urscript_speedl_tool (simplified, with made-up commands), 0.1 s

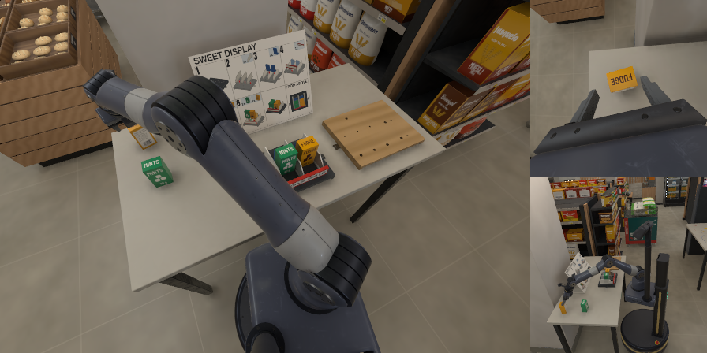R -439 518 528, -33 85 42, 78 0 62, 78. Base. Head -9 58. Camera 1505, 0 85 52, 100 0 0

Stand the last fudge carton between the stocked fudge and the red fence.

speedl(in_tool([0.009, 0.007, 0.017, 0.00, 0.00, 0.00]), a=5)
rq_move(74)
set_base([0.000, 0.000, 0.00])
set_head([0.00, 0.00])
